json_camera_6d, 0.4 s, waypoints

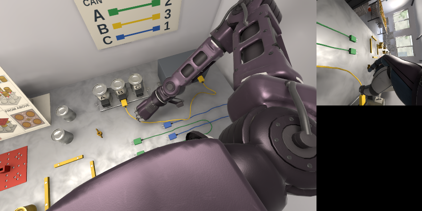R -69 32 610, -44 8 89, -56 75 -35, 26, tips 13 13 105, 13 66 105, 6 36 63, -8 34 55, -18 33 50. Base. Head -26 65. Camera 675, 0 -42 -91
{"arm": {"position": [-0.069, 0.032, 0.610], "rotation": [0.702, 0.651, 0.288, -0.557, 0.754, -0.348], "gripper": 0.026, "thumb": [0.013, 0.013, 0.105], "index": [0.013, 0.066, 0.105], "middle": [0.006, 0.036, 0.063], "ring": [-0.008, 0.034, 0.055], "little": [-0.018, 0.033, 0.050]}, "base": [0.000, 0.000, 0.000], "head": [-0.449, 1.132]}

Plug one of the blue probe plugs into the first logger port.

{"arm": {"position": [0.008, 0.067, 0.598], "rotation": [0.836, 0.337, 0.433, -0.149, 0.899, -0.412], "gripper": 0.026, "thumb": [0.012, 0.012, 0.105], "index": [0.013, 0.067, 0.105], "middle": [0.006, 0.036, 0.062], "ring": [-0.008, 0.034, 0.055], "little": [-0.018, 0.033, 0.050]}, "base": [0.000, 0.000, 0.000], "head": [-0.448, 1.131]}
